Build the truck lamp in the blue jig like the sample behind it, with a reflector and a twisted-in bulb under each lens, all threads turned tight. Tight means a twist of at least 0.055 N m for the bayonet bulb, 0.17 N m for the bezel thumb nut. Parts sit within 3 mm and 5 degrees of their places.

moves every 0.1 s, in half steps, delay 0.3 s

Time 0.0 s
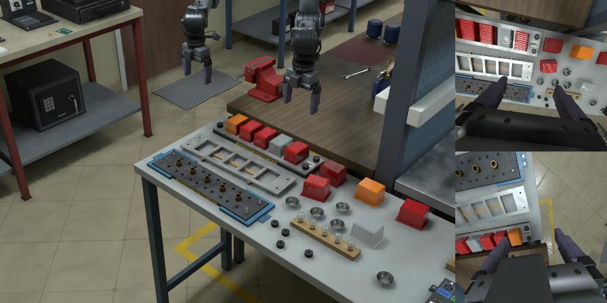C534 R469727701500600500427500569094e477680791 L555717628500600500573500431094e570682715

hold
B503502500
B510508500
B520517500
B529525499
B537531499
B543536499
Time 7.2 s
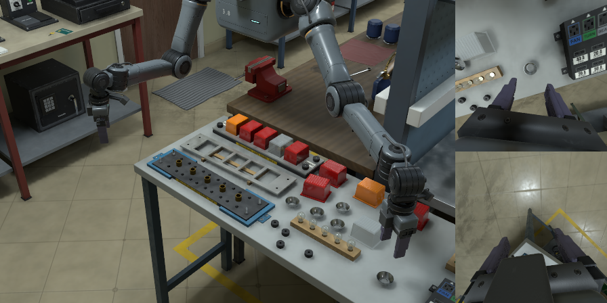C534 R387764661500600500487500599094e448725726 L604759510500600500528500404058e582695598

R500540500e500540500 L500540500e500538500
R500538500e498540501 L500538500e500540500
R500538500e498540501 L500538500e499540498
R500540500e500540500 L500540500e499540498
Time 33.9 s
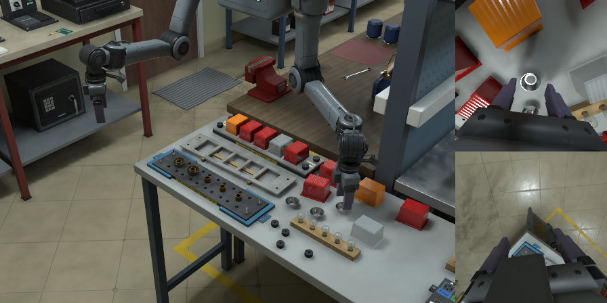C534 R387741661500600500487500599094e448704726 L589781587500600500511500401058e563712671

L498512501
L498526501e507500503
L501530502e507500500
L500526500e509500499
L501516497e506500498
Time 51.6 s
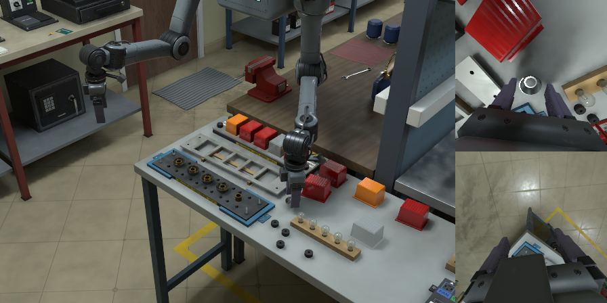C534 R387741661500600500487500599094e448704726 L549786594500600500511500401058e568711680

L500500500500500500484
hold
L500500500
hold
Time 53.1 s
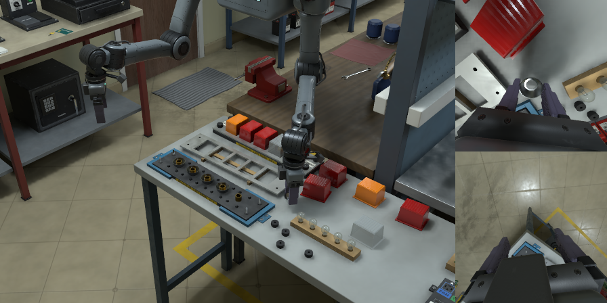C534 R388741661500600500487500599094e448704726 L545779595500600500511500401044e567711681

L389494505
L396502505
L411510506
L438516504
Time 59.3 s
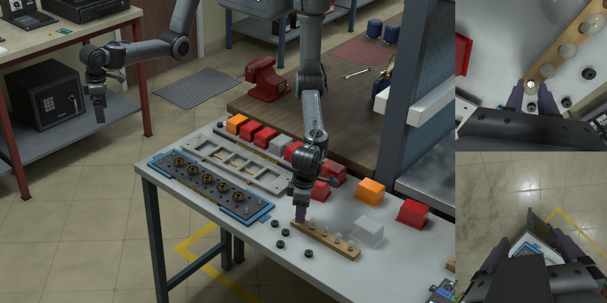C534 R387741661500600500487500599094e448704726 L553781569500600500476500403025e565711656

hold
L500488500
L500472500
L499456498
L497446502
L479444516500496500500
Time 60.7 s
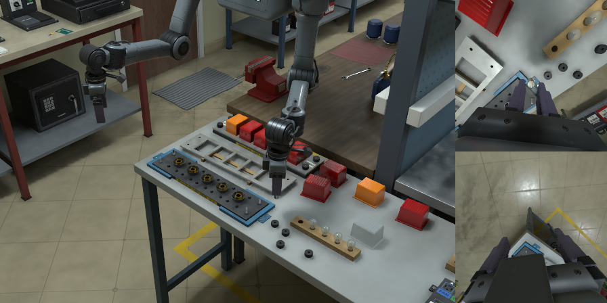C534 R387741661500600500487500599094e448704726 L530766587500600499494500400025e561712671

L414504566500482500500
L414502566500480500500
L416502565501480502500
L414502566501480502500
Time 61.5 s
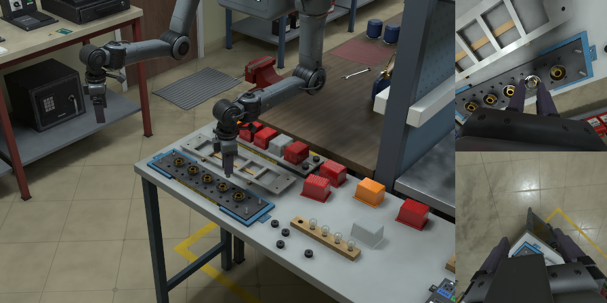C534 R387741661500600500487500599094e448704726 L492767616500600499524499403025e566712668

L414502566501480502500
L414502566500480500500
L416502565500482500500
L421506558501482502500
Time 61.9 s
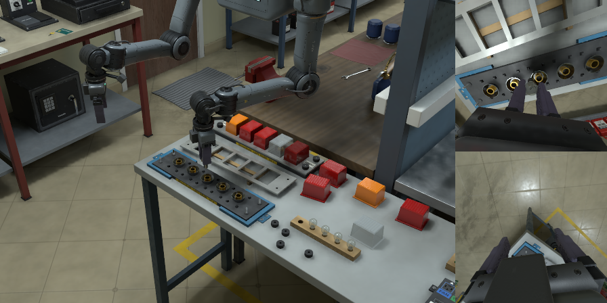C534 R387741661500600500487500599094e448704726 L472768631500600500538500408025e557712663

L435514550501484502500
L457518533500490500500
L479518519
L492512505
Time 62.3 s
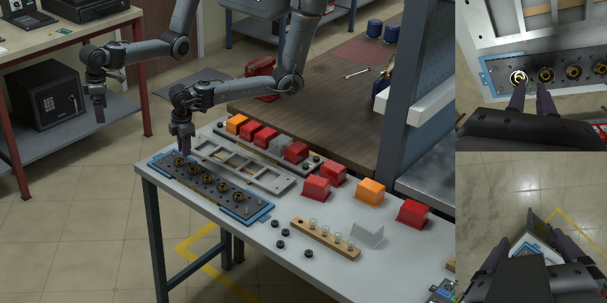C534 R387741661500600500487500599094e448704726 L455769644500600500550500414025e544710662

L498504504501500502500
hold
hold
L499506498
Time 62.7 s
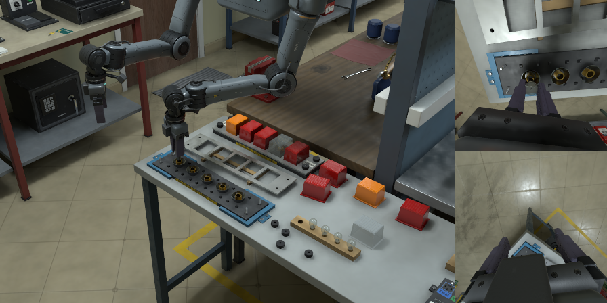C534 R387741661500600500487500599094e448704726 L452772646500600500552500415025e541709662

L499510498
L500510500
L500512500
L500516500
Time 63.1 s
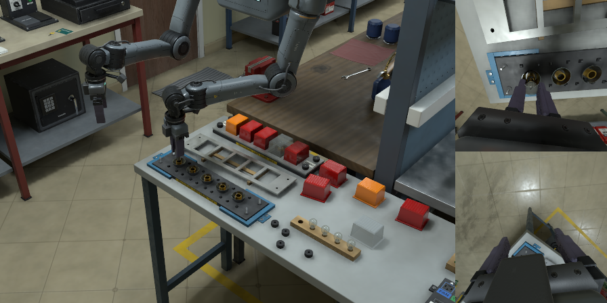C534 R387741661500600500487500599094e448704726 L452773646500600500552500414025e541709663

L500518500
L500518500
L500516500500506500500
L500508500500544500500
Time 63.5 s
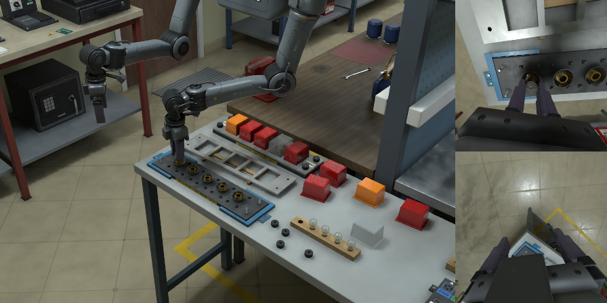C534 R387741661500600500487500599094e448704726 L452776647500600500552500414025e541709663

L500504500500584500500
L499504498500600500500
L501504497500604500500
L501504497500606500500
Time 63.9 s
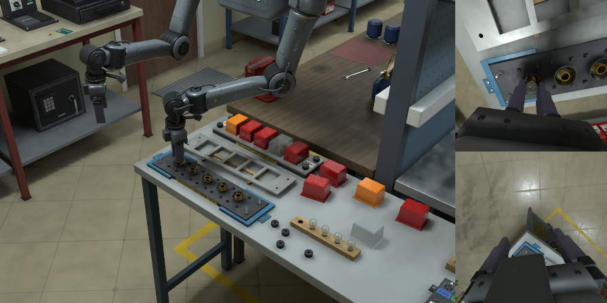C534 R387741661500600500487500599094e448704726 L452778647500600500522500402025e541709662

L501502497498598501500
L501500497498562501500
L501498497
L501496497
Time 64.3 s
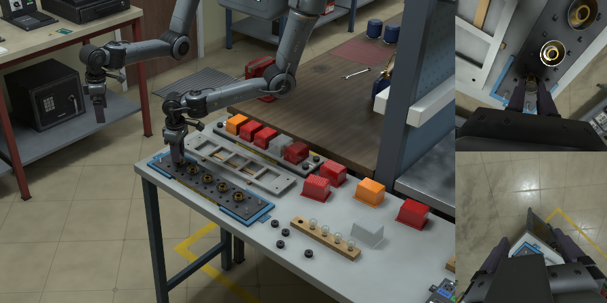C534 R387741661500600500487500599094e448704726 L452778647500600500449500414026e540709658

L501496497500502500500
hold
hold
L500498500500500500511
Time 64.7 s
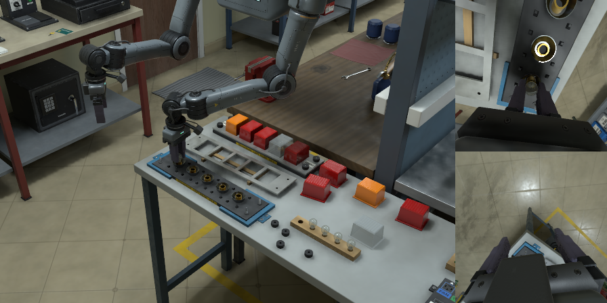C534 R387741661500600500487500599094e448704726 L452778647499600500441500420025e540709658

hold
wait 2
L500498500
L500500500
hold
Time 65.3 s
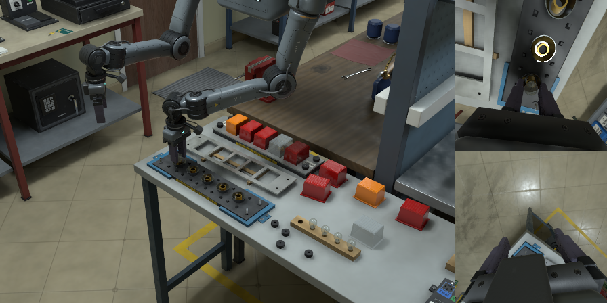C534 R387741661500600500487500599094e448704726 L452778646499600500440500420036e540709658

hold
L500488500
L502472499
L508454495
L520446487499498498503
L546462465499494498500
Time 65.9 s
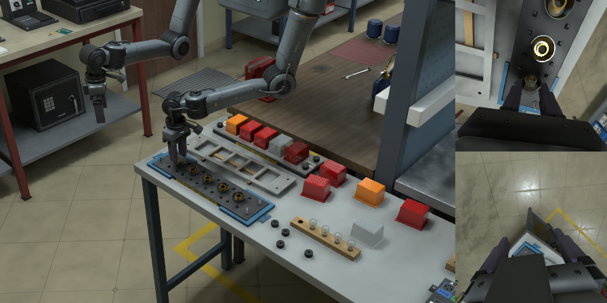C534 R387741661500600500487500599094e448704726 L452776646499600500440500420036e540709659

L573484443500492500500
L588496433500490500500
L590502432500490500500
L587504432500490500500
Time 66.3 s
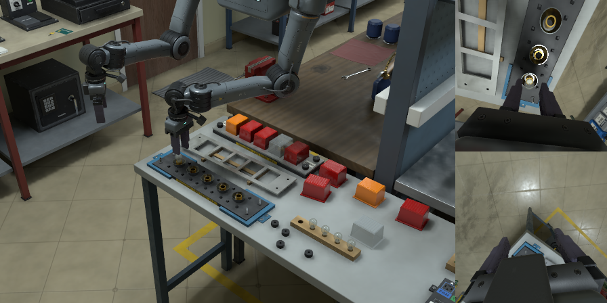C534 R387741661500600500487500599094e448704726 L459767641499600500443500418039e547711663

L588502431499490498500
L588502431499490498500
L587502432500490500500
L587502432500490500500
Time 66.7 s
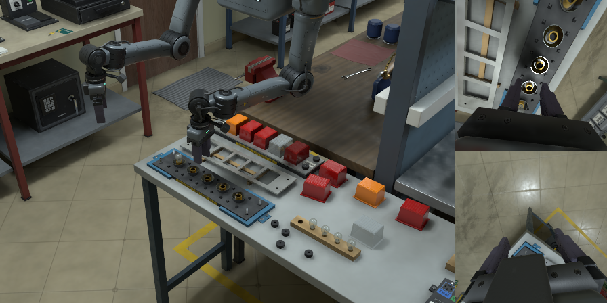C534 R387741661500600500487500599094e448704726 L479767625499600500449500414039e558712668

L587502432499490498500
L587504432499490498500
L587502432500490500500
L587502432500490500500
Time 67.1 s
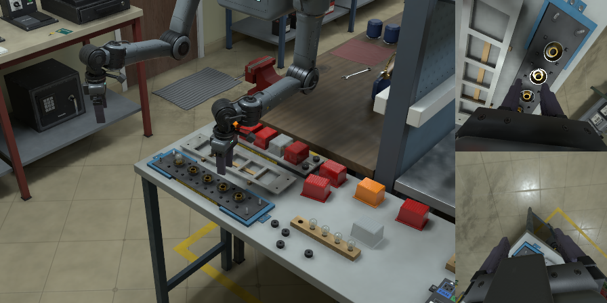C534 R387741661500600500487500599094e448704726 L499767610499600500456500410039e561712672

L587502432499490498500
L588502431499490498500
L588502431500490500500
L587500432500490500500
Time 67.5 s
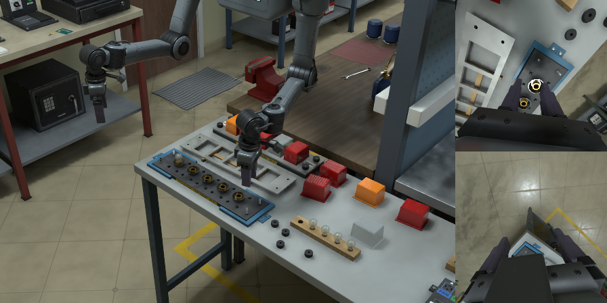C534 R387741661500600500487500599094e448704726 L518768595499600500463500407039e559712671

L587500432499490498500
L587502429499490498500
L587502432499490498500
L579506439499490498500
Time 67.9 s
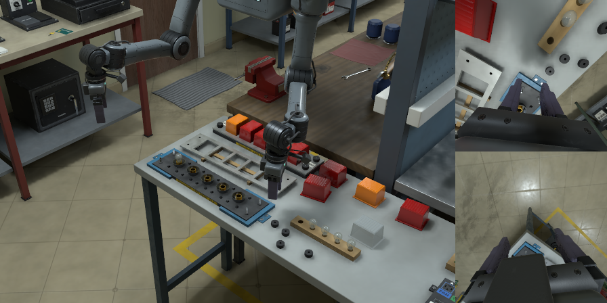C534 R387741661500600500487500599094e448704726 L538768580499600500470500405039e557712663

L569512448500492500500
L545518463500494500500
L525520479
L510514493
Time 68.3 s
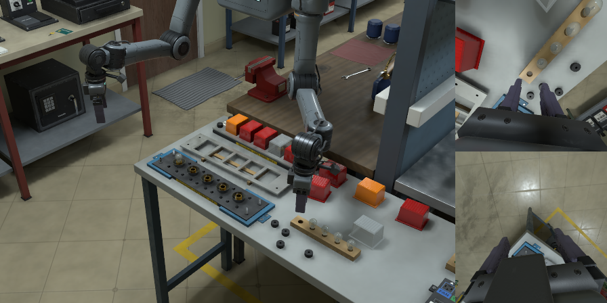C534 R387741661500600500487500599094e448704726 L556770565500600500478500403039e561711651

hold
hold
hold
hold
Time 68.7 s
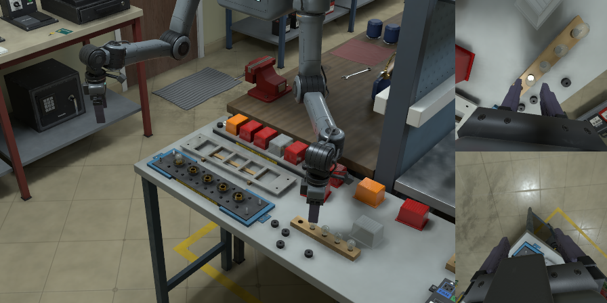C534 R387741661500600500487500599094e448704726 L561773561500600500479500402039e564710648

L498508501
L498518501
L498528501
L500532500
L500528500
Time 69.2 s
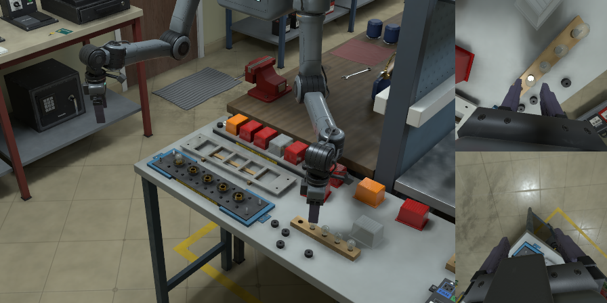C534 R387741661500600500487500599094e448704726 L561774561500600500479500402039e565710648

L500520500
L500510500
hold
L500500500
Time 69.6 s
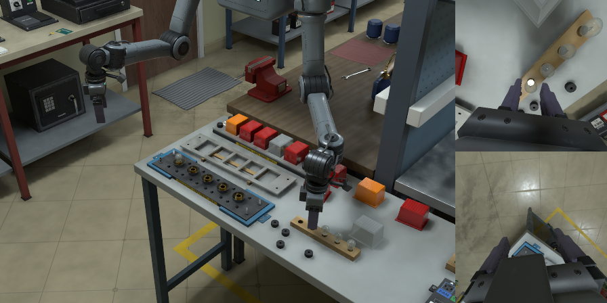C534 R387741661500600500487500599094e448704726 L561780561500600500479500402039e568710647

L500500500500500500485
hold
hold
hold
hold
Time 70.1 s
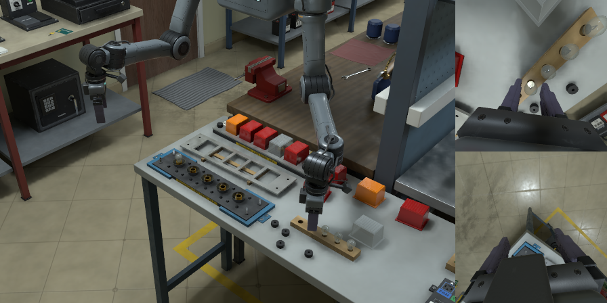C534 R387741661500600500487500599094e448704726 L561781561500600500479500402039e568710647

L500500500500500500497
hold
L500500500500500500496
L500500500500500500508
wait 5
L500486500
L500470500
L497454499
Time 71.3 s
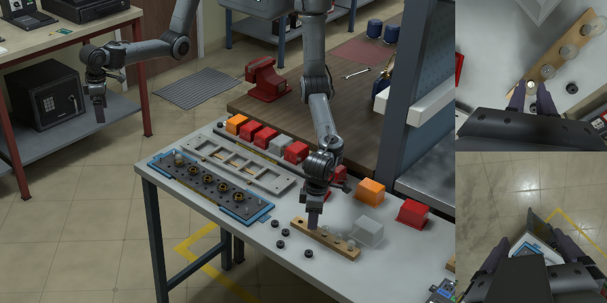C534 R387741661500600500487500599094e448704726 L561781561500600500479500402025e568710647

L493444504500498500500
L476446518500494500500
L452456536500488500500
L428474554502484499500
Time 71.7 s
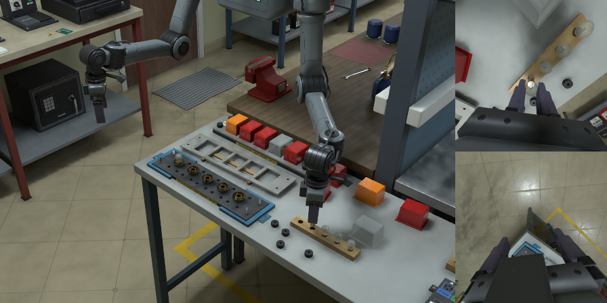C534 R387741661500600500487500599094e448704726 L560772562500600500480500402025e563710649

L416494565502480499500
L412504569500478500500
L412504569500478500500
L410504568501480502500
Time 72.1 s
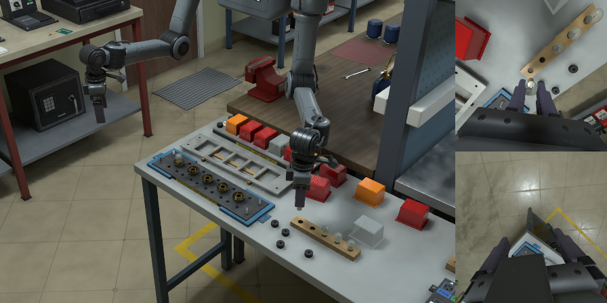C534 R387741661500600500487500599094e448704726 L546766572500600500492500400025e557712659

L410504568501480502500
L410502568500480500500
L412502567500480500500
L412502567501478502500
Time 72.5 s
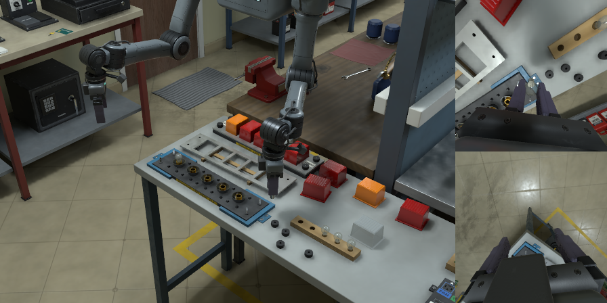C534 R387741661500600500487500599094e448704726 L526766588500600500508500400025e560712670

L410504568501478502500
L410504568500478500500
L412504567500478500500
L412502567501480502500
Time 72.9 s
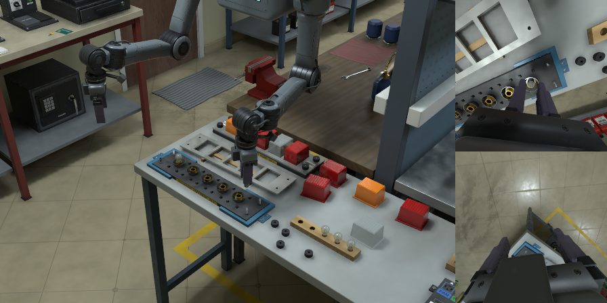C534 R387741661500600500487500599094e448704726 L506767603500600500524500403025e564712672

L410502568501480502500
L410502568500480500500
L411502565500480500500
L418506561501480502500
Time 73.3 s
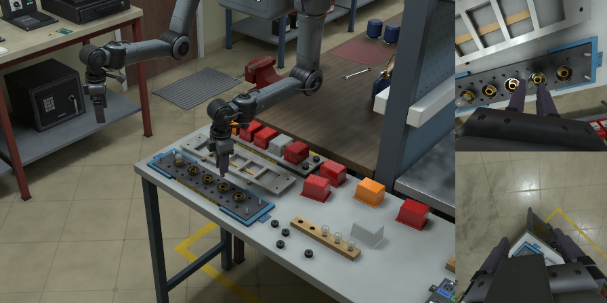C534 R387741661500600500487500599094e448704726 L487767618500600500540500408025e562712667

L428512554501482502500
L453518538500488500500
L476520518
L492514505
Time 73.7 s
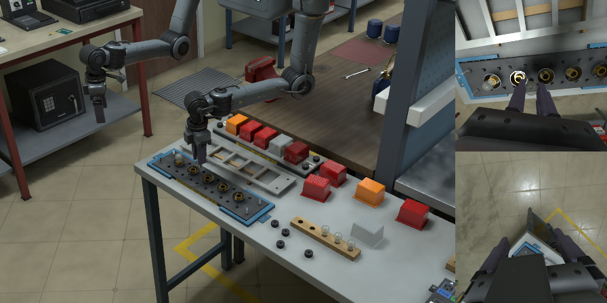C534 R387741661500600500487500599094e448704726 L469769632500600500553500415025e554712663

L499506503501500502500
L500500500
hold
hold
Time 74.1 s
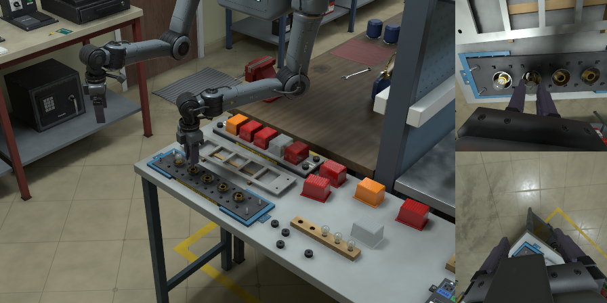C534 R387741661500600500487500599094e448704726 L466772634500600500555500416025e551711662

L501504497
L501508497
L501510497
L500512500
L500516500
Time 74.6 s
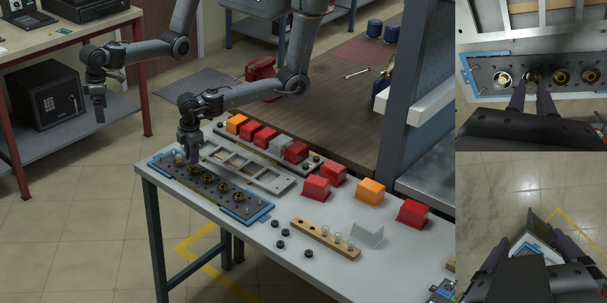C534 R387741661500600500487500599094e448704726 L466773634500600500555500416025e551711662

L500520500
L500518500
L500514500498506501500
L500508500498544501500
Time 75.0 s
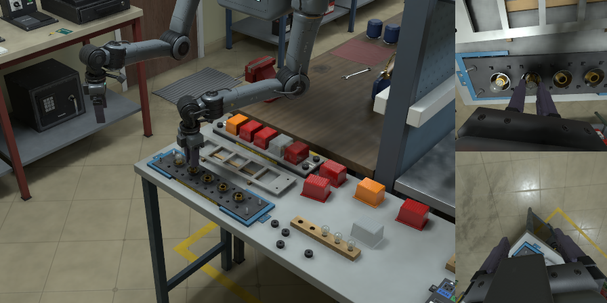C534 R387741661500600500487500599094e448704726 L466776634500600500555500416025e551711662

L502504499500584500500
L502504499500600500500
L501504497500604500500
L501504497499604498500
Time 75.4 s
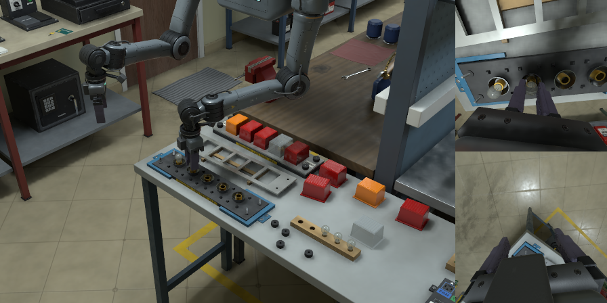C534 R387741661500600500487500599094e448704726 L466778634499600500534500406025e551711661

L501502497499598498500
L501500497500562500500
L502496496
hold
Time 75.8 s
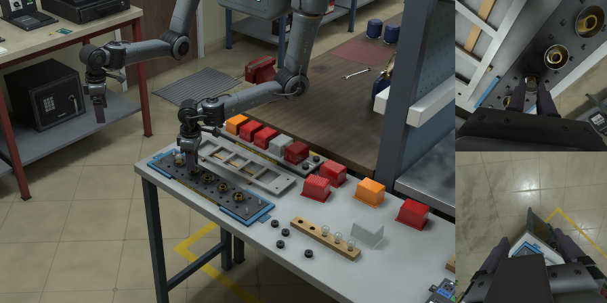C534 R387741661500600500487500599094e448704726 L465778634500600500459500409026e549711658

L501496497497502499500
hold
hold
L501496497500500500511
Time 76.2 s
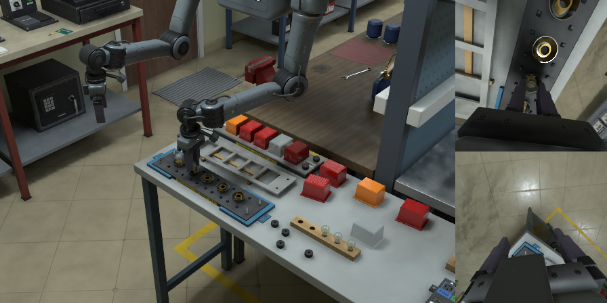C534 R387741661500600500487500599094e448704726 L465778634500600501444500417025e549711657

hold
hold
hold
hold
